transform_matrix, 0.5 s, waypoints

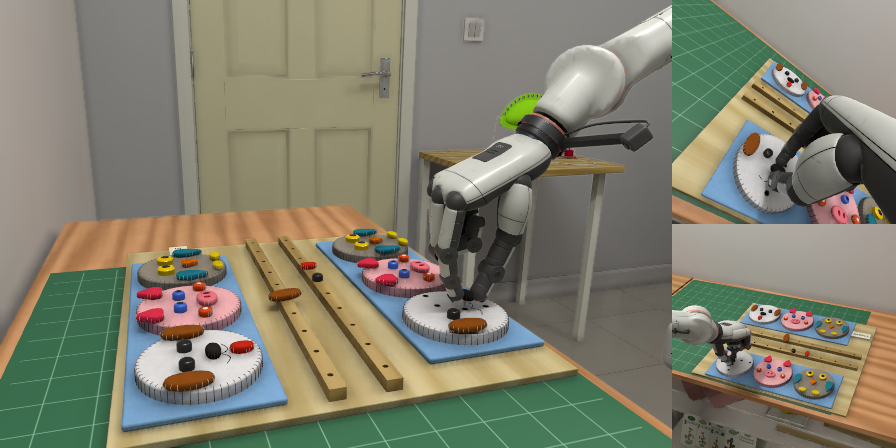R 548 -84 62, 9 0 -100, 100 -4 9, 1, tips 22 51 177, 23 83 178, 9 63 92, -14 60 81, -31 59 74. Base. Camera 909 497 321, -30 -92 -26, -95 31 1
matrix: 0.044 0.995 0.090 0.548 0.999 -0.044 -0.004 -0.084 0.000 0.090 -0.996 0.062; gripper: 0.001; thumb: 0.022 0.051 0.177; index: 0.023 0.083 0.178; middle: 0.009 0.063 0.092; ring: -0.014 0.060 0.081; little: -0.031 0.059 0.074
base: 0.000 0.000 0.000

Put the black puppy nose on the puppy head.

matrix: 0.051 0.995 0.091 0.548 0.999 -0.050 -0.007 -0.085 -0.002 0.091 -0.996 0.054; gripper: 0.000; thumb: 0.023 0.058 0.175; index: 0.024 0.077 0.176; ring: -0.015 0.060 0.081; little: -0.030 0.059 0.074
